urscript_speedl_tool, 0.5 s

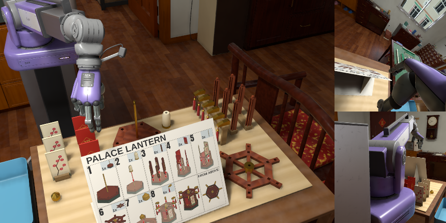R -196 637 751, 1 100 7, -4 7 -100, 76, tips 15 2 122, 24 92 122, 6 93 123, -9 31 78, -18 32 71. Base. Camera 1803, 0 64 77, 100 1 0

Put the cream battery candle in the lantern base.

speedl(in_tool([0.128, 0.014, -0.075, 0.21, 0.15, 1.06]), a=5)
rq_move(93)
set_thumb([0.000, 0.005, 0.000])
set_index([0.000, -0.012, 0.000])
set_middle([0.000, -0.013, 0.000])
set_ring([0.000, 0.000, 0.000])
set_little([0.000, 0.000, 0.000])
set_base([0.000, 0.000, 0.000])
